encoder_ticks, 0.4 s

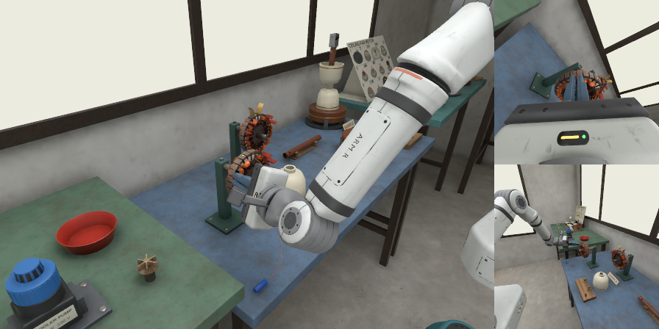R joints -69 51 95 -98 74 80, 488 512 930, 98 -10 -15, 9 -42 90, 2. Torso joints 453. Base. Camera 9 817 1267, 73 -50 -47, -57 -82 -2
1267,2624,3130,930,2892,2958,2,453,0,0,2048

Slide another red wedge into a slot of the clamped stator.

1266,2623,3132,931,2893,2959,20,453,0,0,2048
